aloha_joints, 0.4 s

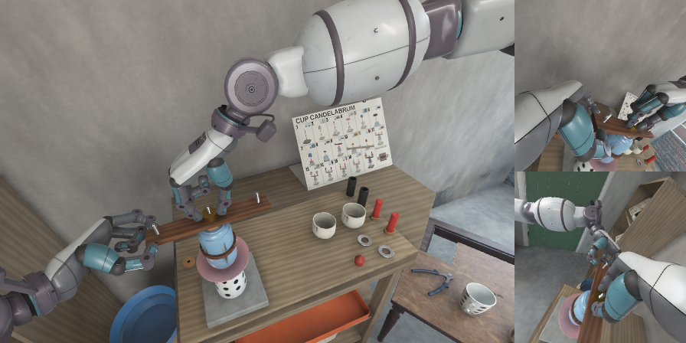R joints 117 30 -105 93 108 -44 -10, 717 60 325, -2 1 -100, 38 92 0, 13, tips 21 35 152, 23 82 155, 9 55 80. L joints 47 31 -11 88 94 -70 22, 749 165 291, -25 -89 -37, -96 27 0, 20, tips 25 -30 133, 26 -85 135, 9 -56 79. Torso joints 535. Camera 374 142 652, 69 -41 -59, -57 -81 -10
[0.817, 0.536, -0.197, 1.538, 1.646, -1.214, 0.380, 0.16, 0.025, -0.030, 0.133, 0.026, -0.085, 0.135, 0.009, -0.056, 0.079, 2.040, 0.528, -1.835, 1.630, 1.883, -0.768, -0.170, 0.11, 0.021, 0.035, 0.152, 0.023, 0.082, 0.155, 0.009, 0.055, 0.080, 0.535]

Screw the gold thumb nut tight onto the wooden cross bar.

[0.822, 0.537, -0.196, 1.541, 1.645, -1.215, 0.383, 0.03, 0.025, -0.039, 0.130, 0.028, -0.073, 0.131, 0.009, -0.056, 0.079, 2.187, 0.503, -1.997, 1.782, 1.421, -0.723, 0.740, 0.00, 0.022, 0.041, 0.152, 0.024, 0.071, 0.152, 0.009, 0.056, 0.078, 0.533]
